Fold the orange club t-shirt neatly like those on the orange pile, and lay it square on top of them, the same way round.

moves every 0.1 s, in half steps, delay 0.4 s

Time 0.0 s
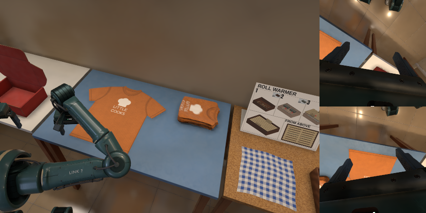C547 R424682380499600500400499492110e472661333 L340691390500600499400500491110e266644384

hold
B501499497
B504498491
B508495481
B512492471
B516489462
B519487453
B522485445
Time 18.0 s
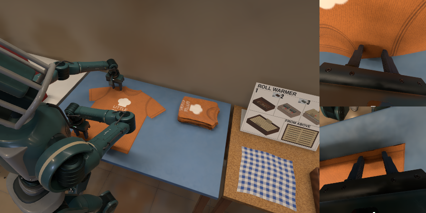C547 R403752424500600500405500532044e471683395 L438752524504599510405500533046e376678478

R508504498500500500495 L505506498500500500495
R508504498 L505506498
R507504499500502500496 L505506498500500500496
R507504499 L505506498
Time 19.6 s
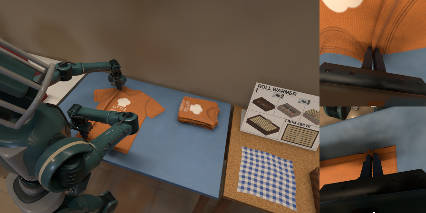C547 R407752423500600501405500532004e475683393 L442752523503599510406500533006e380679476

R502504501499500502495
hold
hold
hold
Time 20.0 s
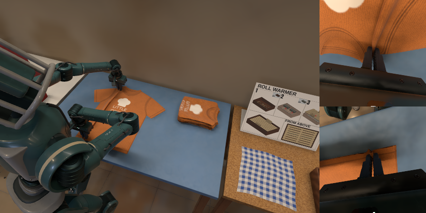C547 R408752422500600500405500532006e475683393 L442752523503599510406500533006e381679476

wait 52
R503494499499500497500 L502496501498500499500
R504484497 L504486502497500496500
R505476496499500497500 L506476501
R507470495498500495500 L507470499498498495500
R509468496498500492500 L511466497498500495500
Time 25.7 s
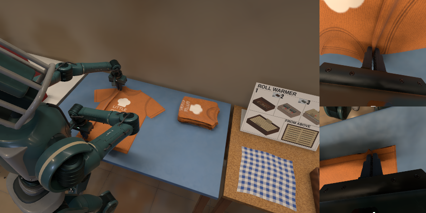C547 R408752423500600500405500532003e475683393 L442752523503599510406500533006e381679476

R512466495498500492500 L510464498498500492500
R516464495498500492500 L515462497498500492500
R520462492496500491500 L519462494496500491500
R523462492495500488500 L523460492497500489500
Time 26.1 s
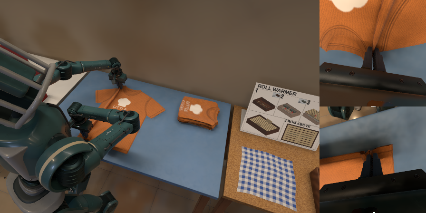C547 R409747422502600499405502532003e476680393 L444748523506599509405503532005e380677477

R524462493495500488500 L523460492497500489500
R526460493497500489500 L525460491498500487500
R530460491497500489500 L530460491498500487500
R532462487496500486500 L530460491498500487500
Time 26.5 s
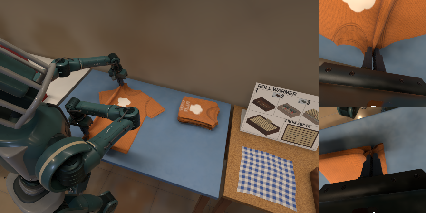C547 R412739421508600497406509532003e476674394 L447740522512599507406509532005e378674478

R533462488496500486500 L533460488498500487500
R533464488495500488500 L533462488498500487500
R535464489495500488500 L536462487498498487500
R536466487495500488500e512448490 L536464487499498488500
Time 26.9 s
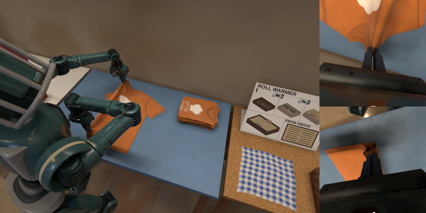C547 R417731419516599495407517532003e478668394 L452732520520598505407518532005e377671479

R536466487497500489500e514444487 L534466487500500491500
R536468487496500491500e509448487 L533468488500500491500
R533470488496500491500e510450485 L535468489498500490500
R533472488496500491500e511454483 L533470488498498490500
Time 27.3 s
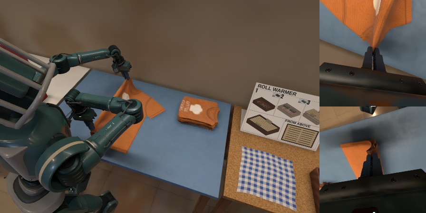C547 R424723416525597492409526531003e480662393 L459723518529596503409527531005e378668479

R533474488498500492500e512466482 L533474488500498491500
R533474488498502492500e510462481 L532474490500500491500
R531476489498500492500e505456482 L531476489499500493500
R528478490497500494500e504466484 L528478490499500493500
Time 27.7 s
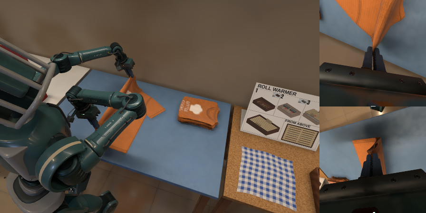C547 R432716414531594489411533530003e482650390 L467716515536593503411533531005e381666477

R527482492497500494500e511478483 L527480492501500494500
R524484493498500495500e510486485 L524484493500500496500
R520486492498500495500 L521488491500500496500
R512492495 L512494495
